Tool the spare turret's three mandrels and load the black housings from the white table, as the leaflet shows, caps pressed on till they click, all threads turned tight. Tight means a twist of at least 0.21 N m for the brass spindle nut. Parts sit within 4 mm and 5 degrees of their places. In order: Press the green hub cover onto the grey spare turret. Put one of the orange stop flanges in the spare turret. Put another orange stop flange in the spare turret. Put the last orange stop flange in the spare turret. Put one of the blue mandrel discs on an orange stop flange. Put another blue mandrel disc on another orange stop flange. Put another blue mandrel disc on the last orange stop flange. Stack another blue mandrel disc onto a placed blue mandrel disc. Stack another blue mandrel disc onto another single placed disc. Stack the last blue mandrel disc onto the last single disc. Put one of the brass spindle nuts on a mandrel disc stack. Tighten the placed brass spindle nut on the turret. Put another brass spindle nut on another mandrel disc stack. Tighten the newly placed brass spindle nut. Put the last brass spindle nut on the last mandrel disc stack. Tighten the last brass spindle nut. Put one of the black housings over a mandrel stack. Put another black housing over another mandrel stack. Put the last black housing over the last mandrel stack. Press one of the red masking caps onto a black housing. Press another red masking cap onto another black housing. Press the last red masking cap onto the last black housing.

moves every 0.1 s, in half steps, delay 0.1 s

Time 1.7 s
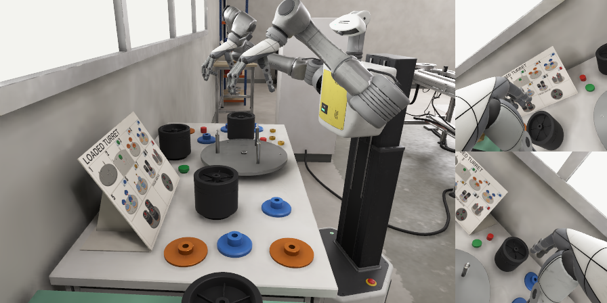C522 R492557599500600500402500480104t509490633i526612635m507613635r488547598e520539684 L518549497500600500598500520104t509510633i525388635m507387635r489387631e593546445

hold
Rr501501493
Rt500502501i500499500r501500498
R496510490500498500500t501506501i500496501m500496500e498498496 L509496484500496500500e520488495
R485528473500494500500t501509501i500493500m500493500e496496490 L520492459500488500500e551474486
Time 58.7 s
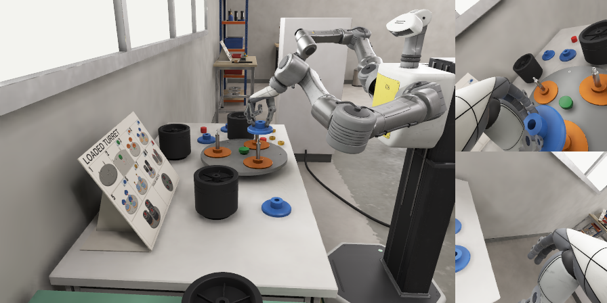C522 R578583694500600500442500581072t511507634i526595635m507594635r489543571e673524709 L529590541500600499591500460031t514474634i525427635m506427636r489454560e578566448

Lt501465487
Lt501465488i497518494
Lt501466488
L502500498t501466488m500517493
L500518496t501466488
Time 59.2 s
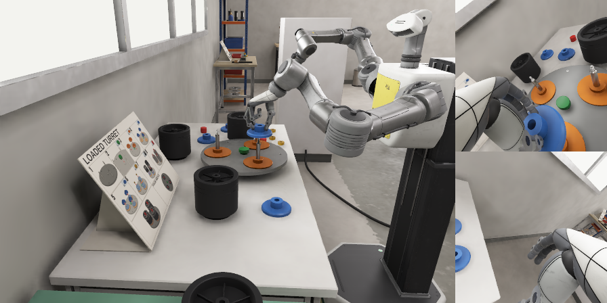C522 R578583694500600500442500581072t511507634i526595635m507594635r489543571e673524709 L529593541500600500591500459031t514474634i526427635m506428636r489454560e578567448

L498538494t501466488
L498554494t501466488
L500560498t501466488
L502572498t501466488
L504576498t501466488
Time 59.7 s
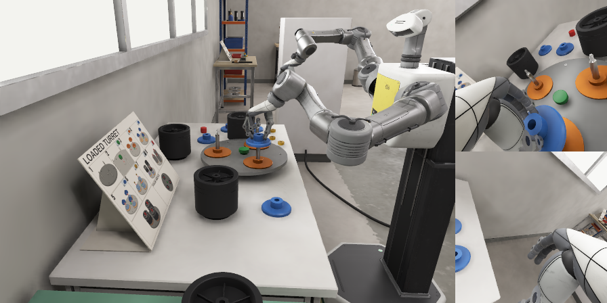C522 R578583693500600500442500581072t511507634i526595635m507594635r489543571e673524709 L529605541500600500591500459031t514475634i526427635m507427636r489454560e580576447

L504564498t501466488
L502544498t501466488
L502522498t501466488
Lt501466488
Lt501465487
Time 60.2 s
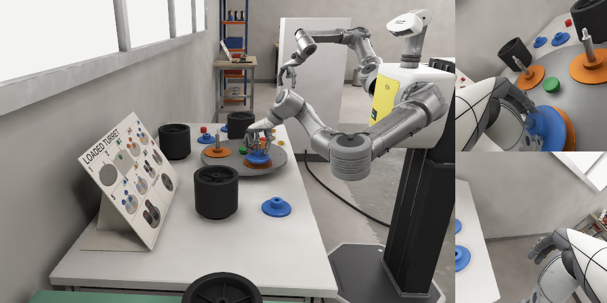C522 R578583693500600500442500581072t511507634i526595635m507594635r489543571e673524709 L529617540500600500591500459031t514475634i526427635m507427635r489454560e581583446

Lt501465487
R498500496 Lt500473492i498514496m500513495
R476506491500498500500 L502498498t500491498i499505499m500505499
R453516486500496500500 L502494498t500501500i500499500m499500500
R427526480500492500500 L502492500m499500500
R411532478500492500500 L502484500m500500499
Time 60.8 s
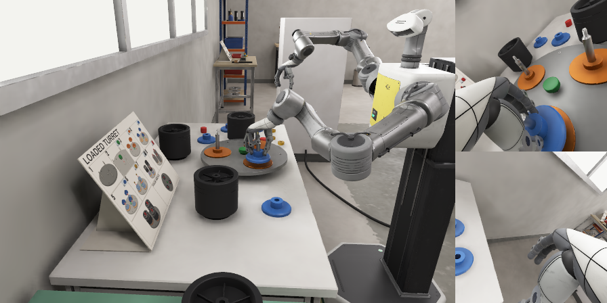C522 R571585692500600500440500580072t511507634i526595635m507594635r489543571e662531712 L529617540500600500591500459035t514477634i526426636m506426636r489454560e581583447

R405532475502492502500 L502462498t500500499i500499500m501499500
R405532473502490502500 L502438498t500502500i500497500m501497500e488454501
R405532471502490502500 L504412496t499505500i500493500m500493500r500501503
R405534473502490502500 L504396492500498500500t499506500i500491499m500491499r500501506
R403534473502490502500 L505394476500494500500t499507500i500490500m500490500r500501506
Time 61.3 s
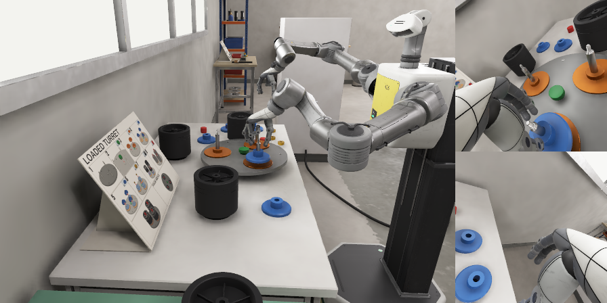C522 R546594686501600500434501575072t511507634i526595635m507594635r489543571e635548712 L529603540499600500591501459044t514480634i526420636m507421636r489455562e579571446

R403534473500492502500 L508404454500488500500t499508500i500490500m500490500r500501506
R403532473500492502500 L516430425500482500500t498509500i500490500m500490500r500501505
R403532473502490502500 L521458403500478500500t499507500m500493500
R403532473502490504500 L523478389500474498500
R405534475502490504500 L521488387500474498500
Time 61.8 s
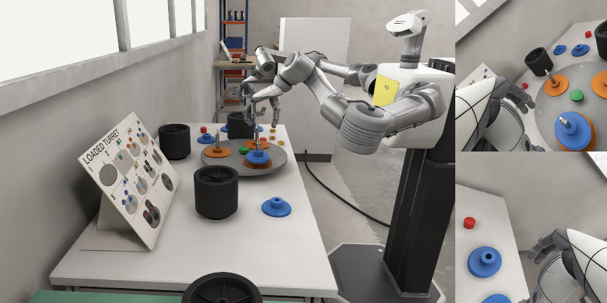C522 R520604680502600499428502569072t511507634i526595635m507594635r489543571e613559703 L532584524499600500596501473070t512492634i526406635m507406636r489456571e589560434

R409540478502492504500 L521490389500472500500
R419544480502492504500 L521490391498472500500
R447544487 L523490391498472498500e585466446
R478540495 L523490391500474498500e590460452
R496524500 L525488391500474498500e592460458
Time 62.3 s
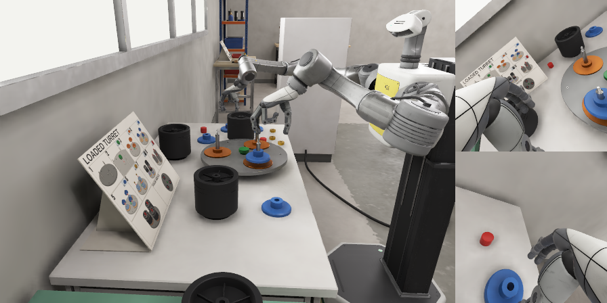C522 R500615675501600500424501565072t511507634i526595635m507594635r489543571e600566694 L537582495499600500600501498071t512492634i526406635m507406636r489456571e612551418

L523486389498474500500e590458468
L521488389498472500500e587456476
L521488391500472500500e587452484
L521490391500472500500e584448492
L523490393498474500500e580444500
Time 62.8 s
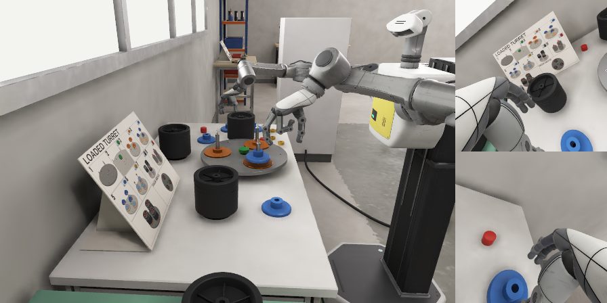C522 R500617675500600500424500565072t511507634i526595635m507594635r489543571e600567694 L542579466500600501598500522071t512492634i526406635m507406636r489456571e638538412

L523488391498474500500
L523488393500474500500
L521492393500472500500
L521502401498474500500
L515518433498484500500
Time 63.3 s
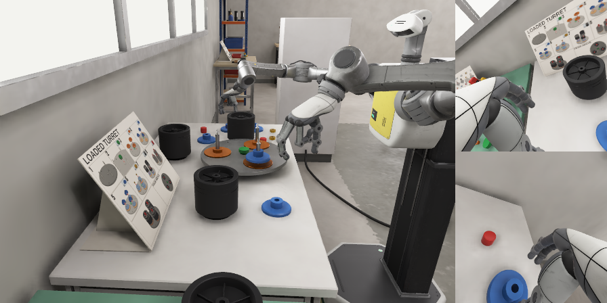C522 R500617675500600500424500565072t511507634i526595635m507594635r489543571e600567694 L547577438500600501589500545071t512492634i526406635m507406636r489456571e656524415

L510532466498492500500
L504526490
hold
hold
hold
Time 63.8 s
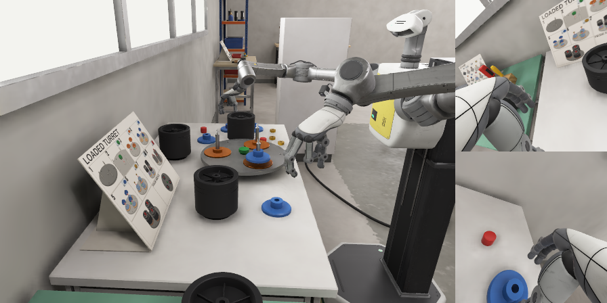C522 R499617675500600500424500565072t511507634i526595635m507594635r489543571e600567694 L548583431500600500587500549071t512492634i526406635m507406636r489456571e657522416

hold
hold
R504520500t501504500i500495500m500497500
R506540502t501507500i500492500m500493500
R506558502t502510500i500490500m500490500
R506560502t502510500i500490500m500489500
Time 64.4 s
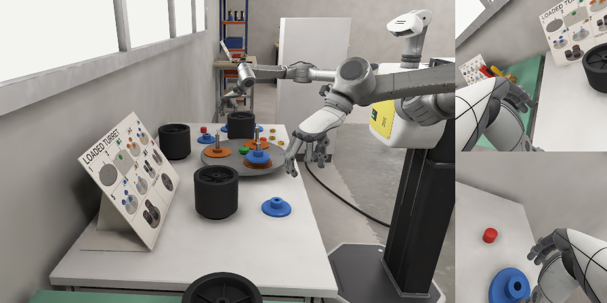C522 R500623675500600500424500565061t512512634i526589635m507589635r489543571e601570694 L548583431500600500587500549071t512492634i526406635m507406636r489456571e657523416

R504554500t502510500i500489500m500489500
R504538500t502510500i500489500m500489500
R502520500500500500500t501509500i500489500m500490500
Rt501509500i500494500m500495500
Rt500505499i499498500m500497499
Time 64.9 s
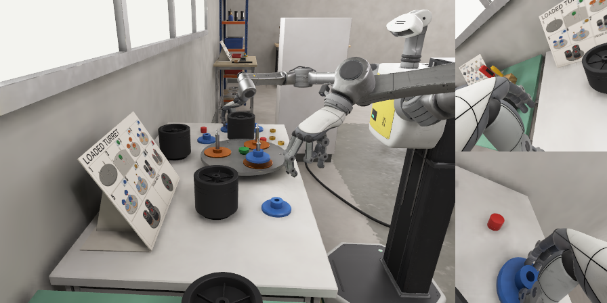C522 R500633675500600500424500565034t514524634i526574636m507574636r489543571e601574694 L548583431500600500587500549071t512492634i526406635m507406636r489456571e657522416

Rt501519495i498492498m499491496r500500497
Rt503532489i498485495m499484493
Rt504536486i498483494m499482492r500500497
Rt504537486i498480494m499480492r500500497
Rt504537486r500500497
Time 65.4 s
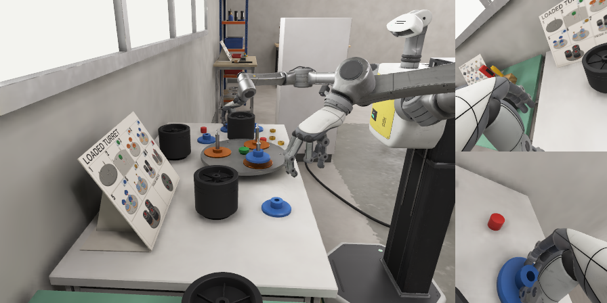C522 R500633675500600500424500565031t515526634i526573635m506574635r489543567e601574694 L548583431500600500587500549071t512492634i526406635m507406636r489456571e657523416

Rt504536486r500500497
R502494502t504537486r500501497
R502470502t503537486r500501497
R504440500t503537486r500501497
R504408494500498500500t503537486
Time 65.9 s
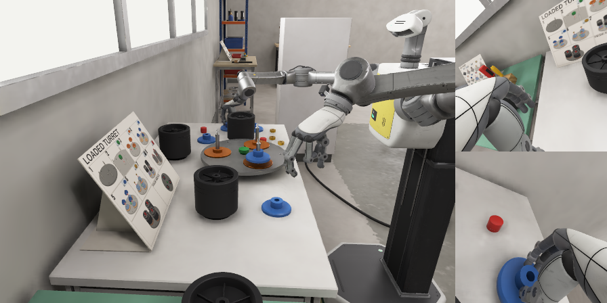C522 R500628675500600500424500565031t515526634i526573635m506573635r489544562e601571694 L548583431500600500587500549071t512492634i526406635m507406636r489456571e657522416

R507392488t503537486r500501498
R509386480500496500500t503537486
R513390471500494500500t503537486r499502499
R518398455500492500500t503536486
R523406441498490500500t503536487m500481493
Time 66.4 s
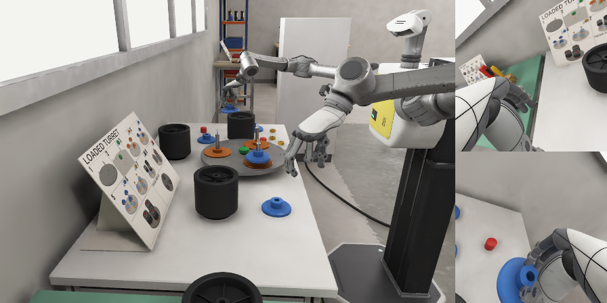C522 R503601669499600500421499561031t515526634i526573635m506573635r489547560e601558695 L548583431500600500587500549071t512492634i526406635m507406636r489456571e657522416

R528420427498486498500t503536487
R532432415500484498500t503537486
R535450406500482498500t503536487i497481494
R537464400500482500500t503535487i497482494
R539480396500480500500t502535487m500482493e473500475
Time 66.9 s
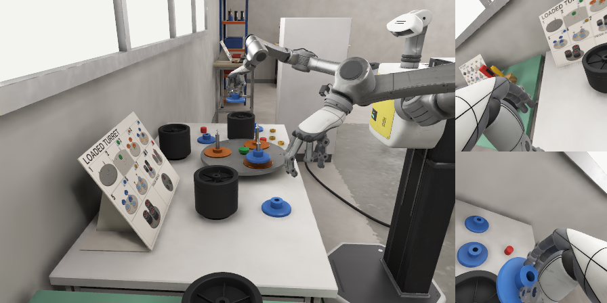C522 R511585646499600500413499550031t515526634i526573635m506573636r488547560e598551691 L548583431500600500587500550071t512492634i526406635m507406636r489456571e657523416

R541490394500480498500t502535488
R541498394498480498500t502534488
R539500394498480500500t502534488
R539502396498480500500t502534488
R541504396500482498500t502534488
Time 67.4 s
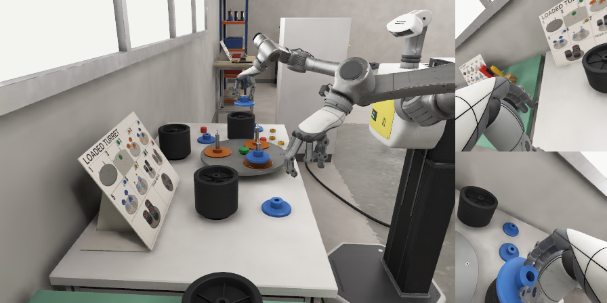C522 R520584619499600500406499533031t515526634i526573635m507574636r488547560e590551684 L548583431500600500587500550071t512492634i526406635m507406636r489456571e657523416

R541504396500480498500t502534488
R541502396498480500500t502534488
R539506398498482500500t502534488e459514442
R537514408500482500500t502534488
R525528437500488498500t502534488
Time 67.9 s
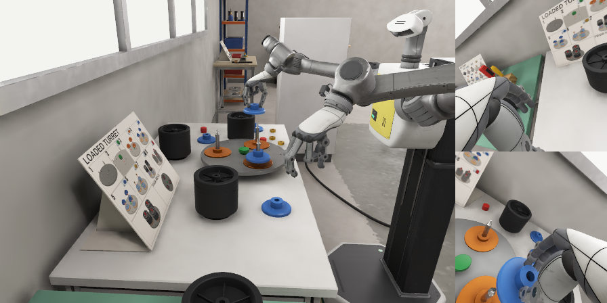C522 R530587592500600501401500517031t515526634i526573635m507574636r488547560e580553670 L548583431500600500587500550071t512492634i526406635m507406636r489456571e657522416

R515536471498494500500t502534488
R506526494498498500500t502534488
Rt502534488
Rt502534488
Rt502534488
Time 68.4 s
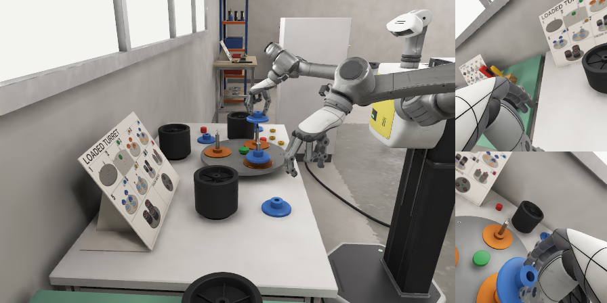C522 R532592588500600500401500514031t515526634i526573635m507574636r488547560e578556668 L548583431500600500587500549071t512492634i526406635m507406636r489456571e657522416

Rt502534488
Rt502534488
Rt502534488
R504498504t502534488
Rt502534488
Rt502534488
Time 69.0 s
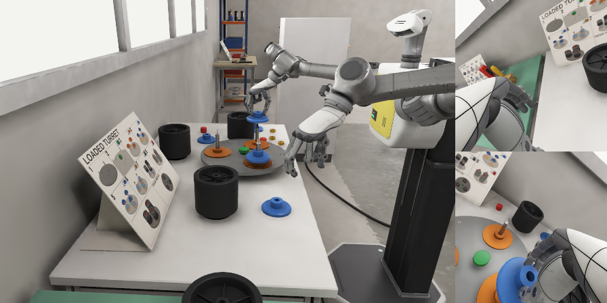C522 R532592588500600500401500514031t515526634i526573635m507574636r488547560e578556668 L548583431500600500587500549071t512492634i526406635m507406636r489456571e657522416

Rt502534488
Rt502534488
R502508502t502534488
R500528502502500502500t502534488
R500548502t502534488
R502556502t502534488
R502566502t502534488
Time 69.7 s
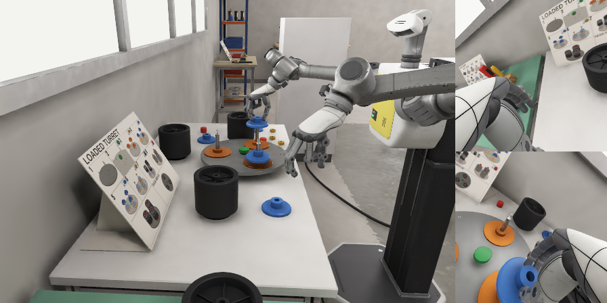C522 R531601588499600501401499514031t515526634i526573635m507574636r488547560e578560668 L548583431500600500587500549071t512492634i526406635m507406636r489456571e657522416

R502576502t502534488
R502572502t502534488
R502554502t502534488
R504532502t502534488
Rt502534488
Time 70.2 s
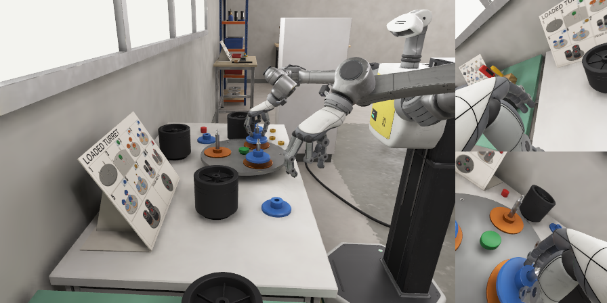C522 R531617588499600501401499514031t515526634i526573635m507573636r488547560e579569669 L548583431500600500587500549071t512492634i526406635m507406636r489456571e657522416

Rt502534488e500510498
R502502502t502534488
Rt502534488
Rt502534488
Rt500518496i498491498m500491497
R502498502t500499500i500499500m500499500
R502494502i500501500m500501500
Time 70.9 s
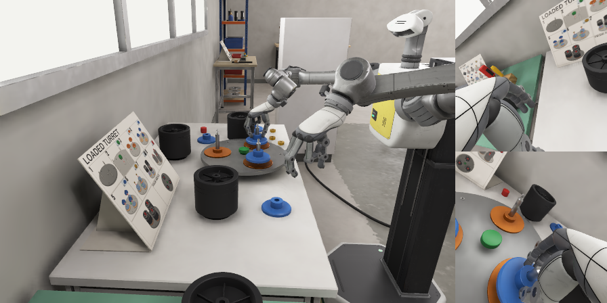C522 R531617588499600501401499514033t514525634i526573636m507574636r488547560e579569669 L548583431500600500587500549071t512492634i526406635m507406636r489456571e657523416

R502492502
R504476502t500501500i500501500m500501500
R504450502t500500499i500501500m500501500
R502422502t499496499i500505499m500504499
R500402502t499494500i500508500m500507500r500498505
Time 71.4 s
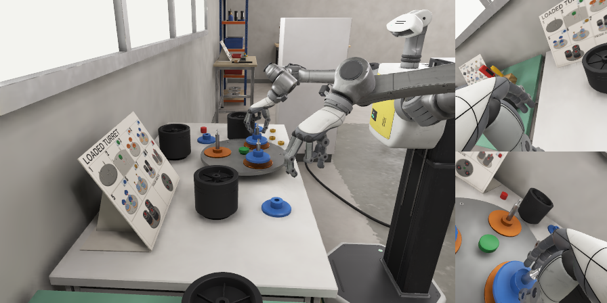C522 R531608588499600501401499514038t514523634i526576635m507577636r488547560e579564669 L548583431500600500587500549071t512492634i526406635m507406636r489456571e657522416

R491398512500502500500t499493500i499510500m500509500r500499505
R474408531500506500500t499492500i499510500m500510500r501499506e504454504
R455438554500510498500t499491500i500510500m500510500r501499505e509478514
R438480573500514498500t499491500i500509500m500509500r500499505
R430512581498514500500r500499504
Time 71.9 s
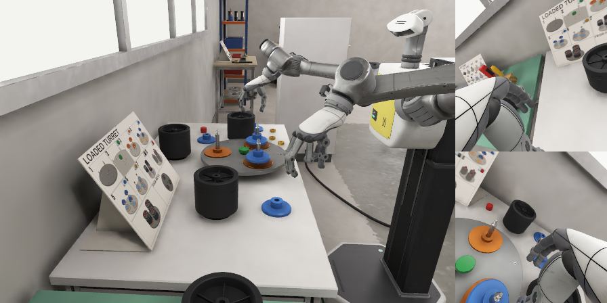C522 R523589597500600501402500521066t512510634i526592635m507592636r489544569e581555671 L549583431500600500587500549071t512492634i526406635m507406636r489456571e657522416

R430526581498516500500r500499502
R438524571500514502500
R455518554500510502500
R474510535500506502500
R489504515
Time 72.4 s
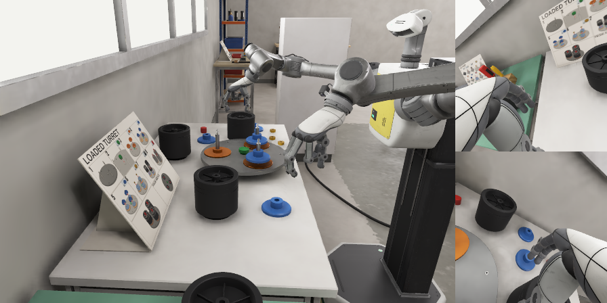C522 R508595613501600500405501531072t511507634i526595635m507595636r489543571e583557676 L548583431500600500587500549071t512492634i526406635m507406636r489456571e657522416

hold
hold
hold
B503501500
B510503500
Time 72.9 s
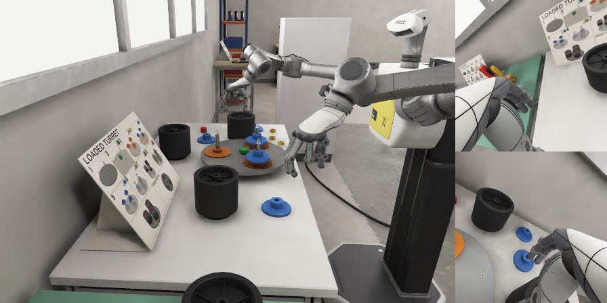C522 R508595613500600500405500531072t511507634i526595635m507595636r489543571e583557676 L548583431500600500587500549071t512492634i526406635m507406636r489456571e656522416

R500500502 B521505500
B533508501
B542511501
B549513500
B552513500
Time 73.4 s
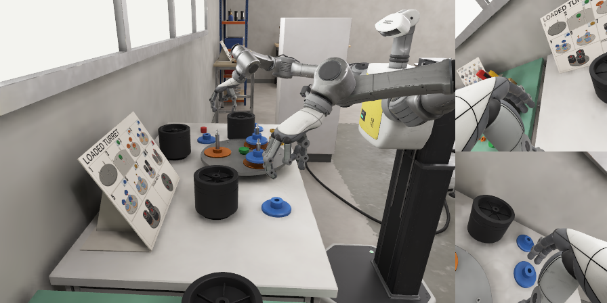C522 R489595609500600500405500531072t511507634i526595635m507595636r489543571e565558672 L530583427500600500587500550071t512492634i526406635m507406636r489456571e638523412

B552513501
B549513501
B545512500
B537509500
B528507501
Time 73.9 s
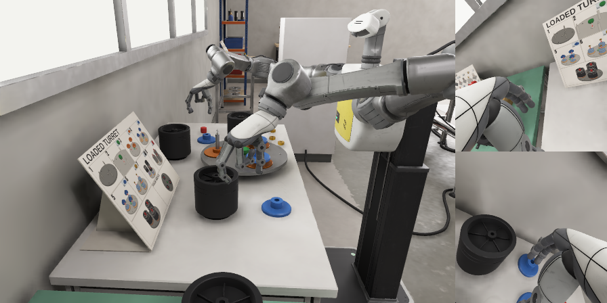C522 R464595604500600500405500531072t511507634i526595635m507595636r489543571e540557667 L505583422500600500587500550071t512492634i526406635m507406636r489456571e615522407

B516504501
hold
hold
hold
hold
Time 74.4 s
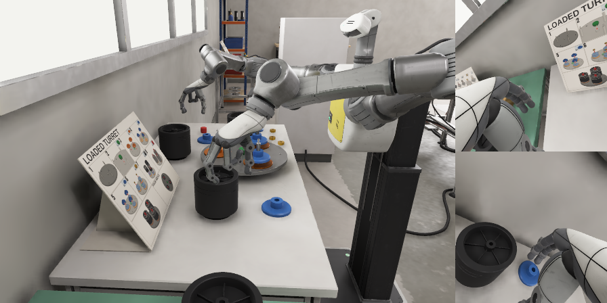C522 R462594603500600500405500531072t511507634i526595635m507595636r489543571e536557666 L503582421500600500587500550071t512492634i526406635m507406636r489456571e611522407

hold
hold
hold
hold
R489510517500502500500
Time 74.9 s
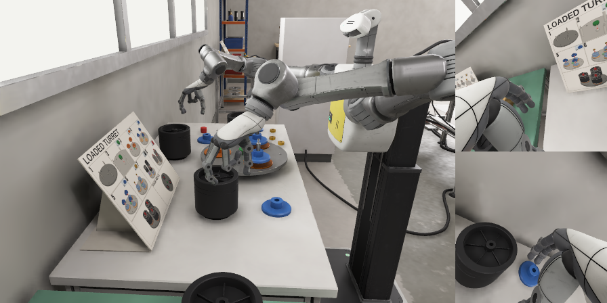C522 R461595603500600500405500531072t511507634i526595635m507595636r489543571e536557666 L502583421500600500587500550071t512492634i526406635m507406636r489456571e611522407

R472526533500506500500
R458542548500510500500 L500500502
R449548558500512500500
R445552563500512502500
R447550564500512502500
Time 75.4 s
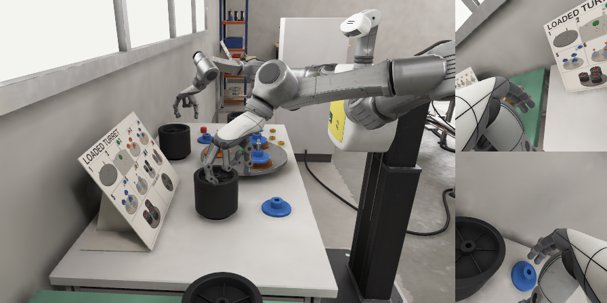C522 R449605615501600500408501538072t511507634i526595635m507595636r489543571e536562666 L502583421500600500587500550071t512492634i526406635m507406636r489456571e611522407

R449550564500512502500
R449546560500512502500
R460538546500510504500
R474526533
R489512517
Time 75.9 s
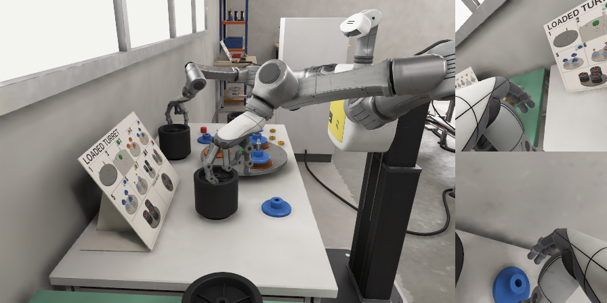C522 R438616628500600500411501546072t511507634i526595635m507595636r489543571e535567664 L502583421500600500587500550071t512492634i526406635m507406636r489456571e611522407

R498502508500502502500
hold
hold
hold
hold
R502518504t501505500i500496500m500496499
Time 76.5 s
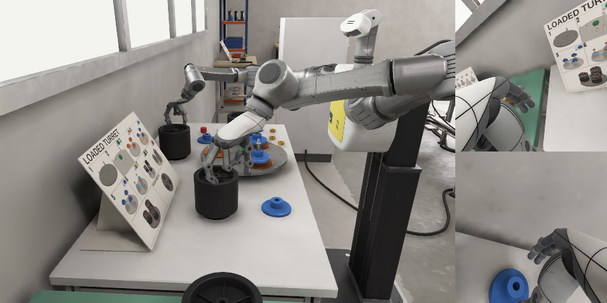C522 R437617629500600500412500547072t511507634i526595635m507595636r489543571e535567664 L502583421500600500587500550071t512492634i526406635m507406636r489456571e611522407

R500540508t501508501i500493500m500493500
R500560508t502511501i500490500m500490500
R502564508502500500500t502511500i500490500m500490500
R502554504t502509500i500490500m500489500
R502538502500500500500t501509500i500489500m500489500e500528492
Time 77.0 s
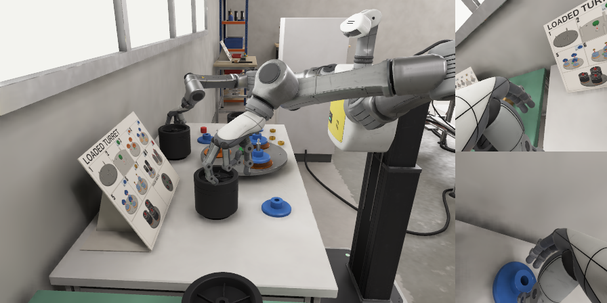C522 R437630630500600501411500547044t514521634i526581635m507581635r489543571e535573663 L502583421500600500587500550071t512492634i526406635m507406636r489456571e611522407

R504520500t501509500i500489500m500489500
R504506502t499497500m500495500
Rt500506498i500497499m499496498
Rt502523494i499492497m499491496r500500498
Rt504538488i498487496m499486494r500500497
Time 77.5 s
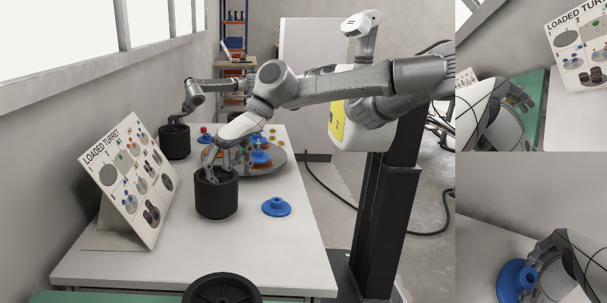C522 R437633630500600500411500547034t514524634i526573635m507574635r489543571e535576663 L502583421500600500587500550071t512492634i526406635m507406636r489456571e611522407

Rt504539486i498484495m499483493r500500497
Rt504538486i497482495m499482493r500500497
Rt504538486i497482494r500500497
Rt504537486r500500497
R502494502t504537486r500501497
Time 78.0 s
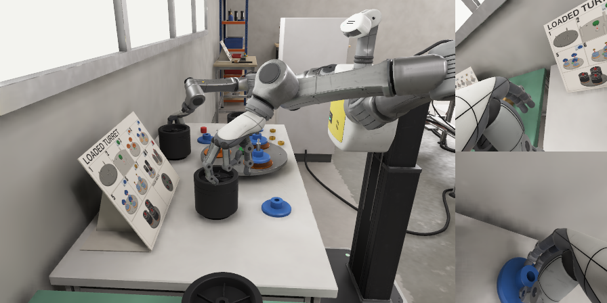C522 R437633630500600500411500547031t515526634i526573635m506574635r489544565e535576663 L502583421500600500587500550071t512492634i526406635m507406636r489456571e611522407

R506470500t504537486r500501497
R514444493500498500500t504537486i498481494r500501497
R541436474500494500500t503537486
R570440455500490500500t503537486r500501498
R585450446500486500500t503537486
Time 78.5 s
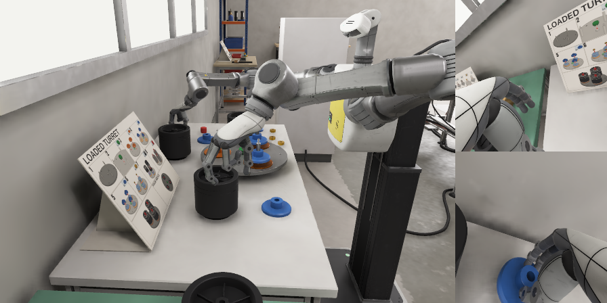C522 R444622625500600501410499543031t515526634i527573635m506574635r489545561e538570668 L502583421500600500587500550071t512492634i526406635m507406636r489456571e611522407

R587452442500486500500t503537486r500502499
R589454442498486498500t503537486
R589454442498486496500t503537486e509488512
R587454442500486496500t503537486
R587454440500486498500t503537486
